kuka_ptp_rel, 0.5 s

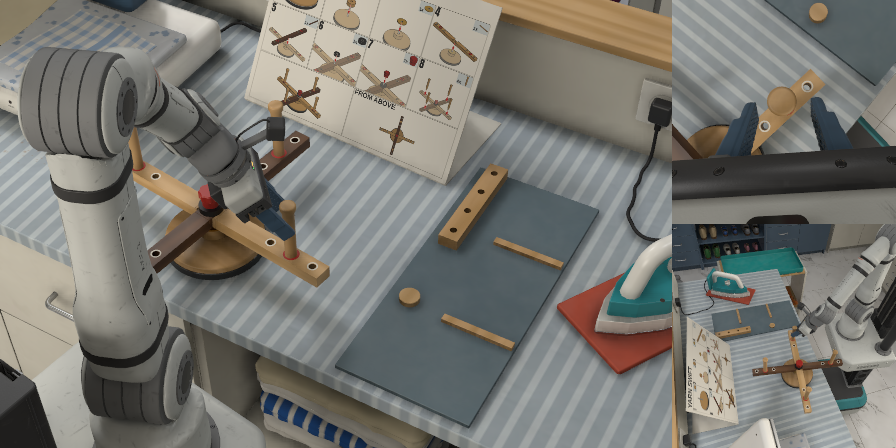R joints -29 -4 142 -47 39 104, 396 67 159, 39 -31 -87, -62 -78 0, 50. Torso joints 510. Camera -427 -718 1261, 55 45 -70, 62 -78 -2

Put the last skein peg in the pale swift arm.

PTP_REL {A1 -10.18, A2 -10.31, A3 -5.93, A4 10.60, A5 17.36, A6 -5.95}
